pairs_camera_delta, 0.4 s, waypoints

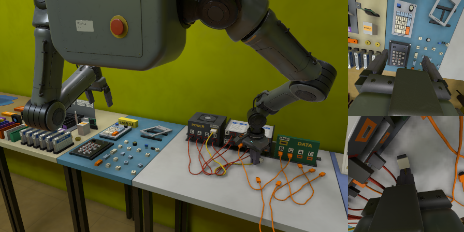R 351 194 1101, 11 90 43, 54 31 -78, 5. L -337 -64 1166, 10 81 57, 91 16 -37, 94. Base. Camera 593, 1 -93 -36

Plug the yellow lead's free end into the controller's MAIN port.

R: position x=+17 y=+4 z=-14 rotation rx=+0.1 ry=-7.4 rz=-2.9 grip=-4 | L: position x=+0 y=+0 z=+0 | base forward=+0 left=+0 turn_left=+0.0
